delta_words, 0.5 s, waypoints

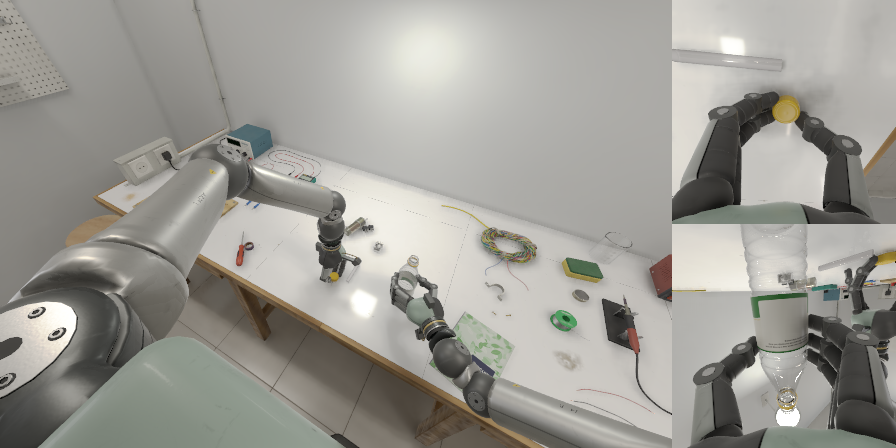R 205 652 419, -18 22 96, -98 0 -19, 49, tips 0 -35 144, 23 32 146, 0 31 146, -23 30 146. L -15 750 511, 0 100 1, -48 0 -87, 20, tips 0 21 145, 23 -14 146, 0 -17 147, -23 -77 145. Camera 768, 0 71 71, 100 0 0

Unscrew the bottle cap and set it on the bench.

R down 4 near 1 tipaway 0 close 15t500532489i500483496m500481495r500484496 L right 1 away 1 tipaway 0 open 5t500503500i500497500m500497500r500501500
